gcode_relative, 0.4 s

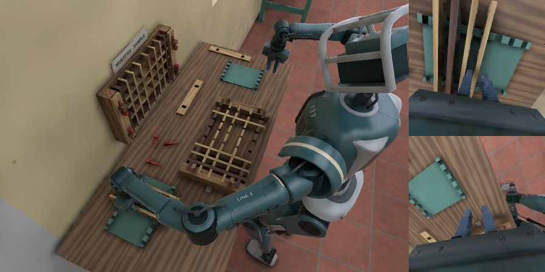R 420 -340 172, 0 0 -100, -100 1 0, 22. L 484 522 75, 0 0 -100, -23 97 0, 20. Base. Camera 59 678 1039, 35 -47 -81, -79 -61 1

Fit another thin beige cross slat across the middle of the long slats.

T2 G91 G1 X-15.8 Y-3.5 Z-32.6
